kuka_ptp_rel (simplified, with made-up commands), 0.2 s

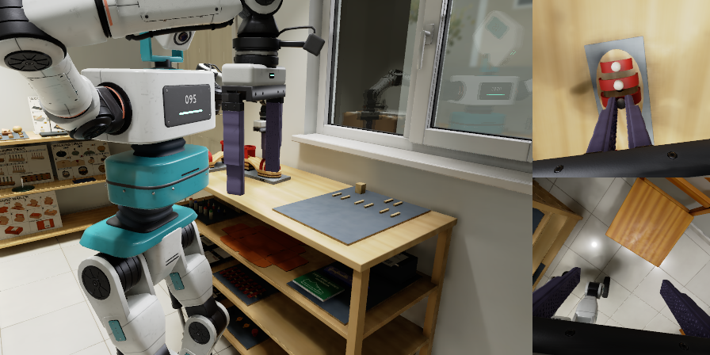R joints 128 49 -109 93 -65 99 -138, 459 -277 319, 0 0 -100, 0 -100 0, 128. L joints 68 130 -94 84 -73 71 -70, 56 718 109, 0 0 -100, -36 -93 0, 14. Torso joints 369. Base. Camera 687 -775 472, -37 89 -28, 92 39 1

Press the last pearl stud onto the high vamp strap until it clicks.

L: PTP_REL {A1 -0.26, A2 0.13, A3 0.56, A4 0.20, A5 0.06, A6 0.34, A7 0.18}
L: GRIP(0.0)
